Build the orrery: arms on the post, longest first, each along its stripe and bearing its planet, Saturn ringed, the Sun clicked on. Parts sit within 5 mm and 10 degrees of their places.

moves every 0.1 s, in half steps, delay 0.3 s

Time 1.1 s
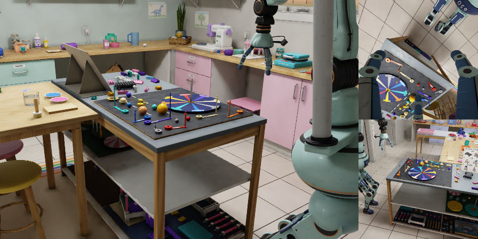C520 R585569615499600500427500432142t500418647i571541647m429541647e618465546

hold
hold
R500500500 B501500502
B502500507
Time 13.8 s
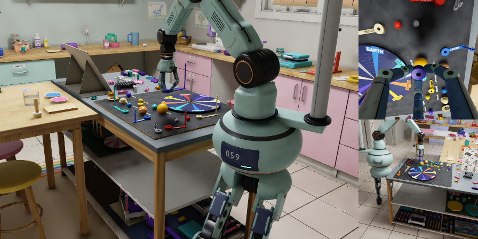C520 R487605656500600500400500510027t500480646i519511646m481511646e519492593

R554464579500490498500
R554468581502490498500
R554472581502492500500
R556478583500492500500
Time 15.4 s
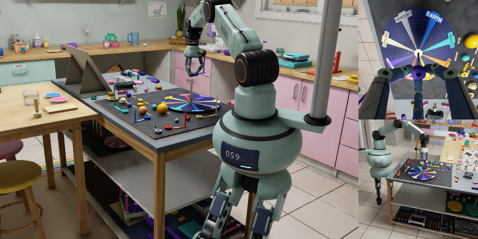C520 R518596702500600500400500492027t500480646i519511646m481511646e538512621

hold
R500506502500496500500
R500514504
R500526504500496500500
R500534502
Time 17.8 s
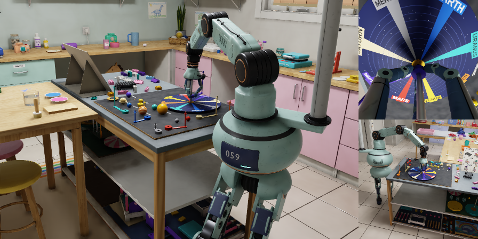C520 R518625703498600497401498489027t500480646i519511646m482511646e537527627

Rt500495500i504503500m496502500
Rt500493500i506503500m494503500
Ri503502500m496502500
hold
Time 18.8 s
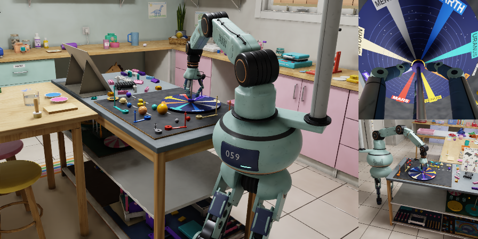C520 R518625703498600497401498489042t500471646i525515646m475515646e537527627

R500424502
R500410500
R504402504
R519416526508500500500
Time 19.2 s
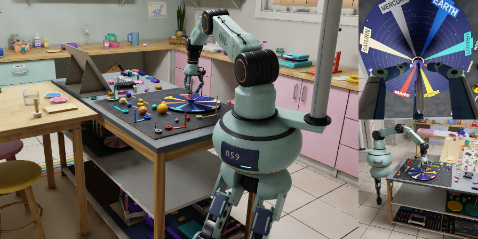C520 R518618703498600497401498489042t500471646i525515646m475515646e538523626

R537442551518500502500
R550474571526500503500
R554500579530500503500
R550524573528500503500
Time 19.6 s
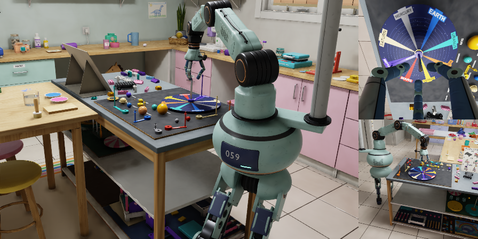C520 R519599705498600500401498489042t500471646i525515646m475515646e540515623

R543538561524500503500
R527542541516500502500
R514540520
R506530510504500500500
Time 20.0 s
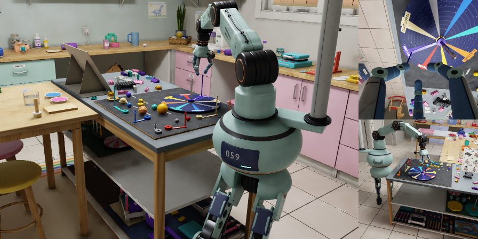C520 R531597721496598519401498489042t500471646i525515646m475515646e546517626

R504520504
R504508498
R506502496
R508498494
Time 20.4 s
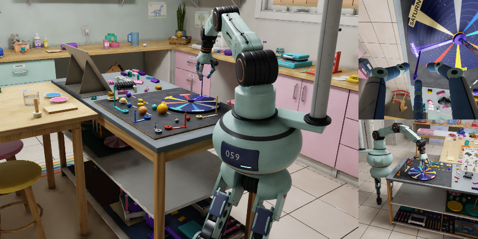C520 R535605728495596527401498488042t500471646i525515646m475515646e548521628

R508500494
R506500494
R506500496
hold
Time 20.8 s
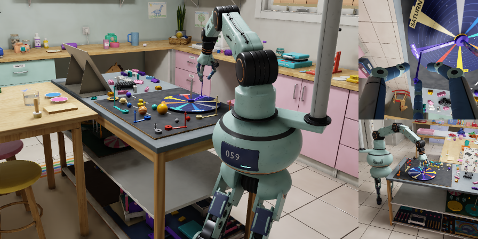C520 R536606727495596527401498488042t500471646i525515646m475515646e549520628

hold
hold
hold
hold
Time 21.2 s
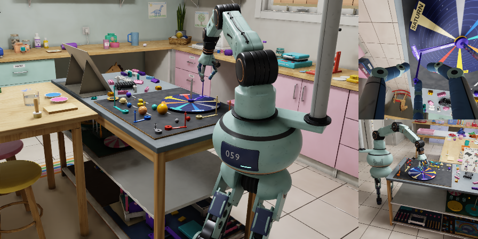C520 R537606726495596527401498488042t500471646i525515646m475515646e549519627

R492486502500502500500
R482470502498504500500
R462464491498508502500
R443470477496514504500
R423480462494520504500
R415492452492524504500
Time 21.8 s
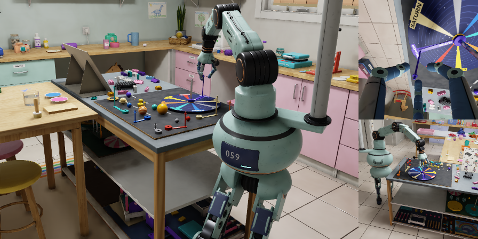C520 R535603726495596527401498490042t500471646i525515646m475515646e548519627

R411502448492524504500
R409508446492526506500
R411514444492526506500
R415516446492526504500
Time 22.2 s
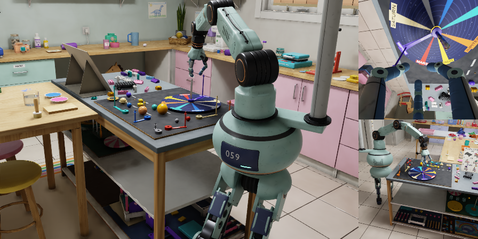C520 R520598719496597523400495504042t500471646i525515646m475515646e540514623

R413520444492526504500
R413522444492526504500
R417522444492526502500
R417524444492526502500
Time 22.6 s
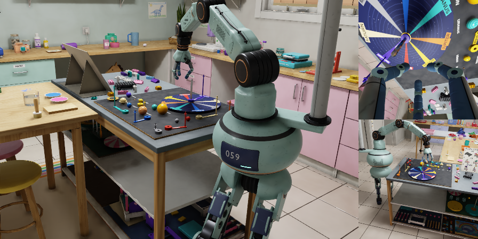C520 R498601705497598518404492526042t500471646i525515646m475515646e527512616

R415526444492526504500
R415526446492526504500
R415528444492526502500
R417530444492526502500
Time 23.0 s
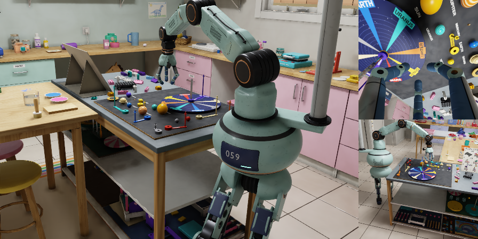C520 R482606694498599513410493543042t500471646i525515646m475515646e519514613

R419530446494526502500
R419532446494526500500
R419534444492526500500
R419536444492524502500
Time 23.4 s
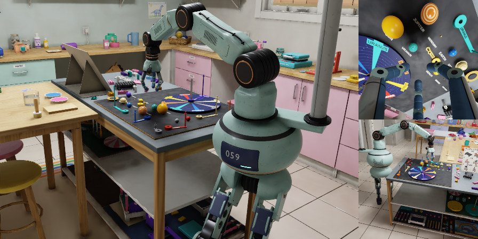C520 R464612682499600508420494560042t500471646i525515646m475515646e510520609

R427534452494522502500
R437532458496520500500
R451528467498514500500
R465524475
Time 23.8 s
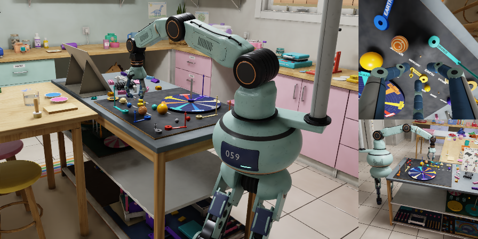C520 R446619669500600502434498575042t500471646i525515646m475515646e500530605

R478516485
R490510494
R498506500
hold
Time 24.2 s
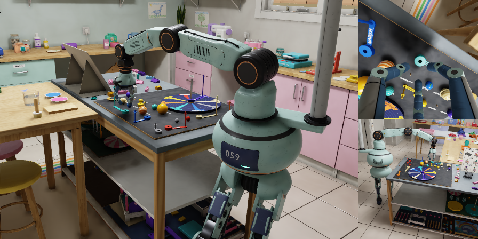C520 R435626662500600500442500581042t500471646i525515646m475515646e495541603

hold
R500500500
hold
hold
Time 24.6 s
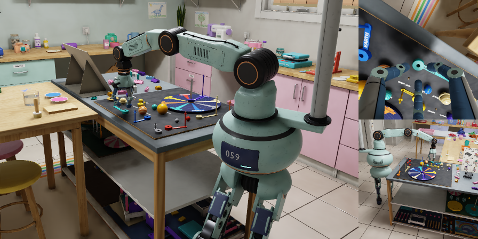C520 R434627661500600500442500581042t500471646i525515646m475515646e494542603

R500510500
R500518498498500500500
R500526498
R498528500
R498526500
R500524498
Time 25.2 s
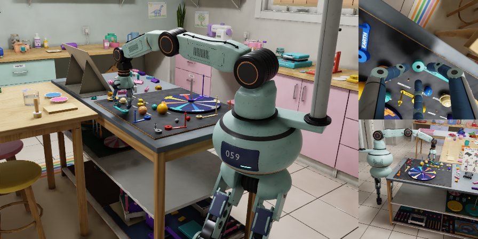C520 R434630661500600499442500581042t500471646i525515646m475515646e494545603

R500516500
R500508500
R500504500
hold
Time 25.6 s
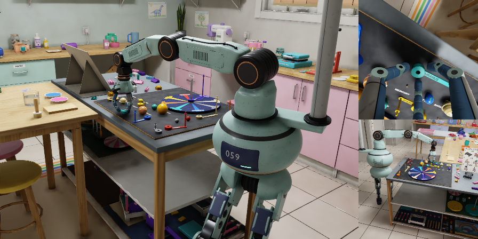C520 R433635661500600499442500581042t500471646i525515646m475515646e494548603

hold
hold
hold
Rt500505500i496497500m504498500
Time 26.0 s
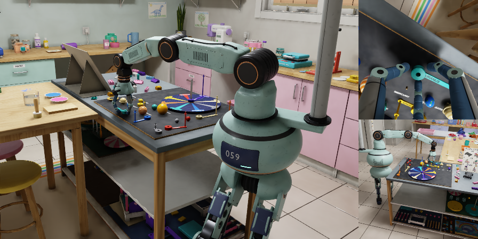C520 R433636661500600499442500581042t500471646i525515646m475515646e494549603

hold
Rm504498500
Rt500505500i496498500m504497500
Ri496498500m504497500
Rt500505500i496498500m504497500
Rt500501499i499499499m502499499
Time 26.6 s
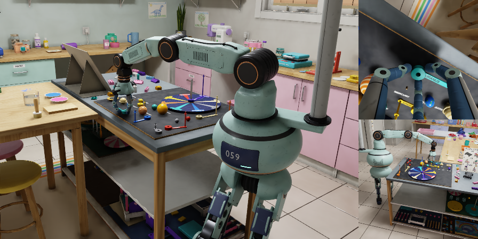C520 R433636661500600499442500581033t500476646i521512646m479513647e494549603

Rt500505498i494496497m507496497
Rt500509496i489493494m512493494
Rt500511495i486492493m514492493
R500494500
R500482500t500510496i487493494
R508468504500494500500
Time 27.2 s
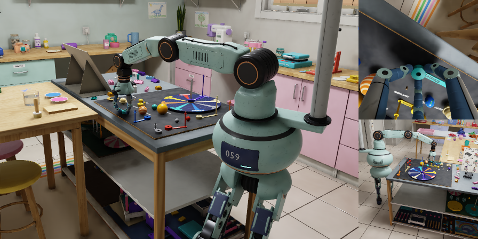C520 R433636661500600499442500581027t500479646i519511646m481511646e494549603

R522458511500484500500
R542448521500472500500
R563444532500458500500
R577444538500448500500
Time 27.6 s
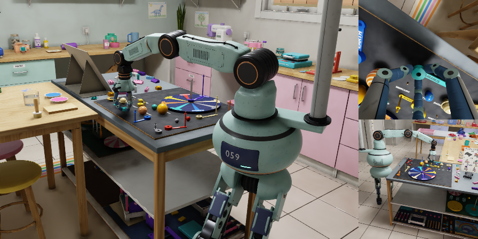C520 R435631661500600500439500579027t500480646i519511646m481511646e494546603

R585448542500442498500
R585452542500442498500
R587456542498440498500
R589458544498440500500
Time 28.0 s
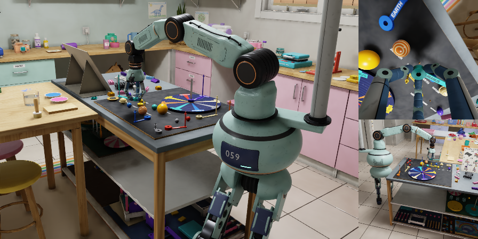C520 R449620668499600500417500555027t500480646i519511646m481511646e500530605

R589460544500438500500
R587462542500440500500
R587464542500440498500
R589464544500438498500
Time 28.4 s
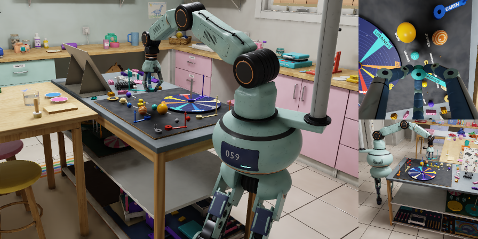C520 R468610678500600500401500513027t500480646i519511646m481511646e510519609

R591468544500438498500
R591468546500436500500
R591470546498436500500
R589472544500440498500
